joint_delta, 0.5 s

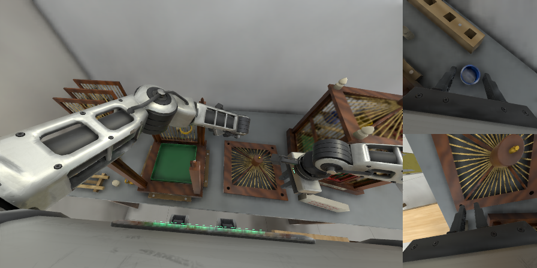R joints 81 73 -122 131 -121 63 -22, 265 -276 66, 0 0 -100, 100 -2 0, 20. L joints 72 -16 -122 51 -130 73 -62, 525 -41 34, 56 31 -77, 48 -88 0, 62. Torso joints 428. Base. Head 4 55. Camera 112 5 550, 57 4 -82, 7 -100 0

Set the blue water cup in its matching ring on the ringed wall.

L507503500512498506507469 B500500500
